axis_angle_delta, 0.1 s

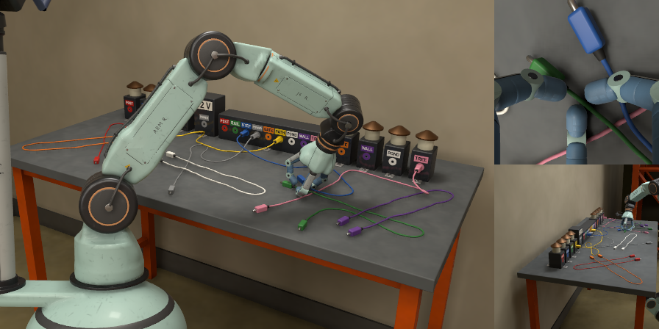R 231 -431 5, 28 37 -89, -53 -71 -47, 17, tips 0 -18 133, 13 9 132, -14 8 132. Base. Camera -1050 -278 582, 93 -1 -37, -1 -100 2

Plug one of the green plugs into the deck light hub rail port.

position: 0.2 0.2 -0.4; rotation: 0.18 0.15 0.97 0.5; gripper: 2.2; thumb: 0.0 0.0 0.0; index: 0.5 0.2 0.3; middle: -0.1 0.1 0.1
base: 0.0 0.0 0.0
